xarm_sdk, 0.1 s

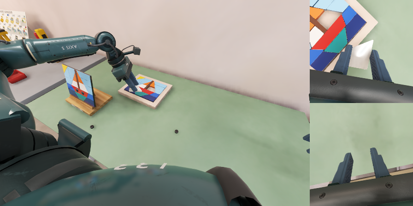R 440 -280 141, 0 0 -100, 100 -4 0, 35. L 443 329 121, 18 -36 -92, -89 -46 1, 36. Base. Head 29 46. Camera 100 39 459, 61 33 -72, 48 -88 0
right.set_servo_cartesian([440.3, -280.4, 141.4, 180.0, 0.0, 87.4])
right.set_gripper_position(268)
left.set_servo_cartesian([442.5, 329.4, 121.1, 179.5, -23.4, -62.1])
left.set_gripper_position(275)
base.move(0.0, 0.0, 0.0)
head.move(28.5, 45.8)

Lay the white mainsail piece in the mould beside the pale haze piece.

right.set_servo_cartesian([440.3, -280.5, 141.2, 180.0, -0.1, 87.4])
left.set_servo_cartesian([500.1, 315.7, 101.6, 180.1, -23.8, -77.3])
left.set_gripper_position(198)
base.move(0.0, 0.1, 0.0)
head.move(28.4, 45.8)
